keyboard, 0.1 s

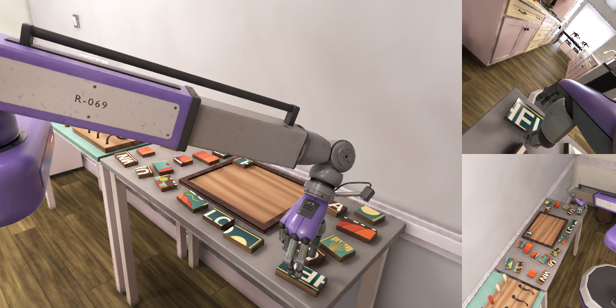R 163 476 545, 0 100 0, -65 0 -76, 58, tips 15 11 122, 24 84 123, 6 84 123, -8 31 78, -18 33 70. Base. Camera 1258, 1 40 92, 100 -2 0

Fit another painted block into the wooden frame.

> d1 f4
